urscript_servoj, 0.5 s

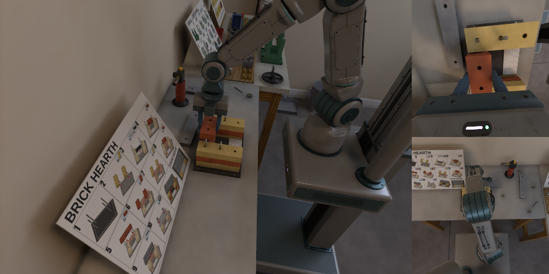R joints -29 18 -21 120 9 43 92, 466 81 109, 0 0 -100, -100 -1 0, 48. Torso joints 513. Base. Camera 397 753 683, 8 -73 -68, -98 -17 6
servoj([-0.5097, 0.3188, -0.3615, 2.0995, 0.1625, 0.7459, 1.6093])
rq_move(143)
set_torso([0.513])
set_base([0.000, 0.000, 0.0000])

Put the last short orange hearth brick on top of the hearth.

servoj([-0.4965, 0.3564, -0.3489, 2.1126, 0.1852, 0.6976, 1.5895])
rq_move(166)
set_base([0.000, 0.000, -0.0001])
